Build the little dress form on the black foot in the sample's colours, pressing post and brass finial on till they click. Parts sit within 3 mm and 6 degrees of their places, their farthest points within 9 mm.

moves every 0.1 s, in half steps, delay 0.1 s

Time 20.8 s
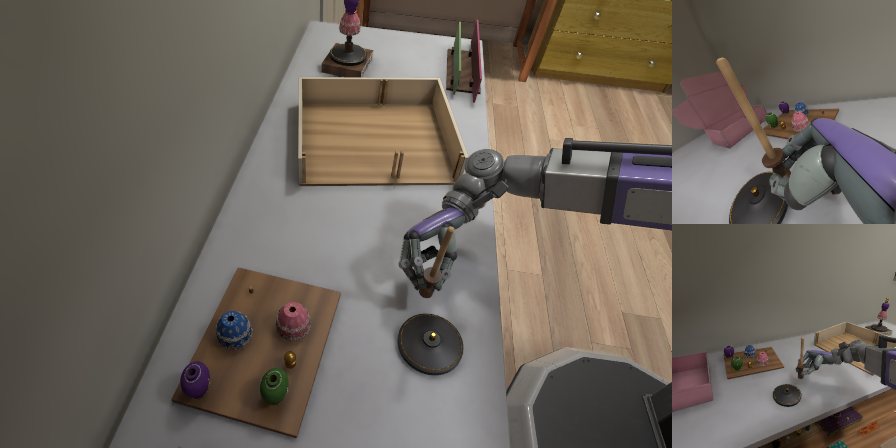C549 R546663362500551414400493497013t515533621i523559622m507562623r492528564l483531557e595635396

hold
hold
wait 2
R500502500
hold
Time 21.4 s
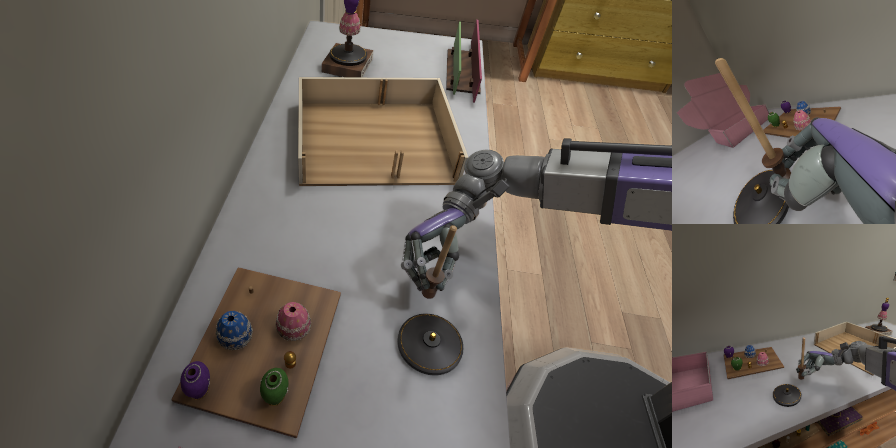C549 R547664361500551414400494496013t515533621i523559622m507562623r492528564l483531557e595635396

hold
hold
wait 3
R501498483498500499500
R503496463
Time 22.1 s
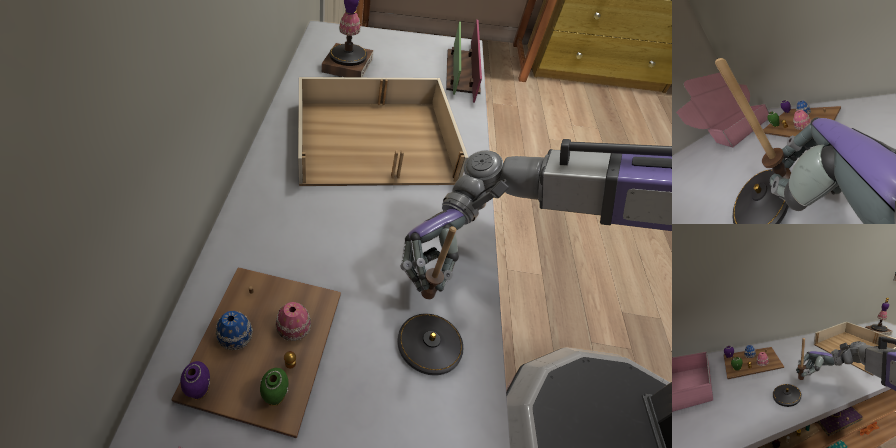C549 R547664361500551414400494496013t515533621i523559622m507562623r492528564l483531557e595635396

R504496437496500499500
R504498427496500499500
R503504434496500499500
R503510453497500497500
